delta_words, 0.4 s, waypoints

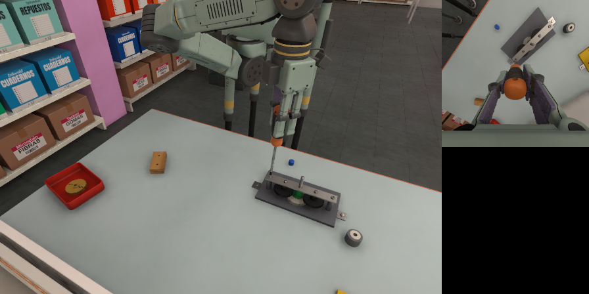R 125 308 465, 1 100 0, 32 0 -95, 30. Base. Camera 520, 0 63 78, 100 0 0

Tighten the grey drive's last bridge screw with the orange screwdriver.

R right 1 down 1 near 2 cw 56 close 30
